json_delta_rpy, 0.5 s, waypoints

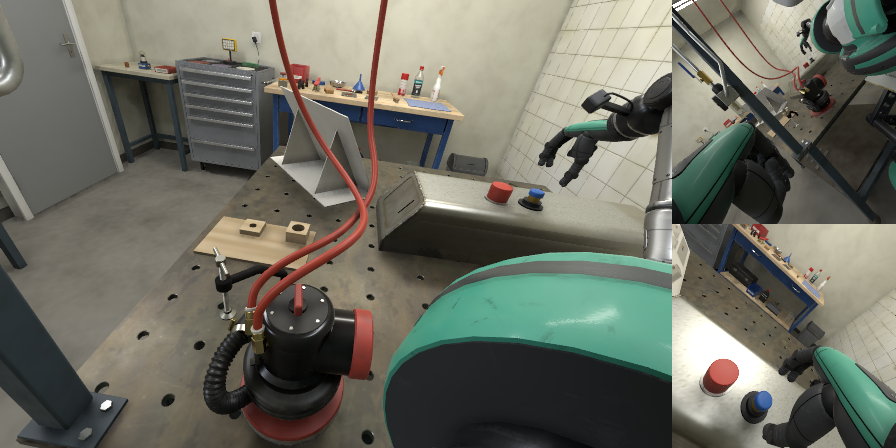R 123 -856 248, 10 -13 -99, 60 -78 16, 63, tips 14 7 124, 24 86 125, 6 85 125, -10 41 62, -22 40 56. L 346 315 218, 5 -42 -91, -9 90 -42, 0, tips 21 -44 80, 17 -47 124, 6 -44 74, -10 -40 66, -22 -38 60. Base. Head -50 28. Camera 125 -70 444, 49 -68 -55, -76 -64 11

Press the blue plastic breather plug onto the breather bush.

{"right": {"position": {"x": -22.9, "y": 65.1, "z": 36.0}, "rotation": {"roll": -11.3, "pitch": -9.0, "yaw": 4.7}, "grip": 0.78, "thumb": {"thumb_x": 0.3, "thumb_y": -6.0, "thumb_z": 0.2}, "index": {"index_x": -0.7, "index_y": 5.9, "index_z": -0.2}, "middle": {"middle_x": 0.0, "middle_y": 6.6, "middle_z": 0.1}, "ring": {"ring_x": 0.0, "ring_y": -0.9, "ring_z": 3.9}, "little": {"little_x": 0.8, "little_y": 0.0, "little_z": 2.7}}, "left": {"position": {"x": -0.4, "y": 0.1, "z": -0.1}, "thumb": {"thumb_x": 0.0, "thumb_y": -0.1, "thumb_z": -0.2}, "index": {"index_x": -0.4, "index_y": -1.3, "index_z": 0.7}, "middle": {"middle_x": 0.0, "middle_y": 0.7, "middle_z": -0.8}, "ring": {"ring_x": -0.1, "ring_y": -0.1, "ring_z": 0.0}, "little": {"little_x": -0.2, "little_y": -0.3, "little_z": 0.4}}}
